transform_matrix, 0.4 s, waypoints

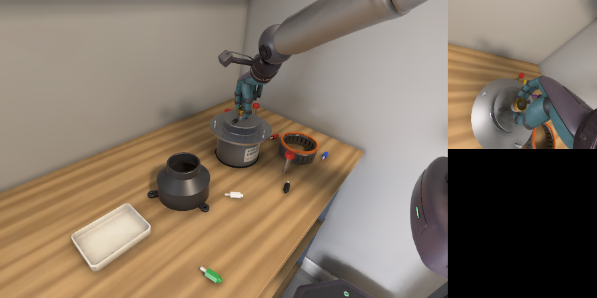R 603 -33 164, -1 0 -100, 72 -69 -1, 38, tips 15 20 124, 23 73 125, 6 73 125, -10 41 64, -21 39 57. Base. Camera 307 546 483, 42 -70 -58, -82 -56 8
matrix: 0.693 0.721 -0.010 0.603 0.721 -0.693 0.003 -0.033 -0.005 -0.009 -1.000 0.164; gripper: 0.038; thumb: 0.015 0.020 0.124; index: 0.023 0.073 0.125; middle: 0.006 0.073 0.125; ring: -0.010 0.041 0.064; little: -0.021 0.039 0.057
base: 0.000 0.000 0.000

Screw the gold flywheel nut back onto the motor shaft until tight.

matrix: 0.146 0.989 -0.007 0.602 0.989 -0.146 -0.001 -0.031 -0.002 -0.007 -1.000 0.165; index: 0.023 0.074 0.126; middle: 0.006 0.074 0.125; ring: -0.010 0.040 0.066; little: -0.021 0.039 0.060
base: 0.000 0.000 0.001
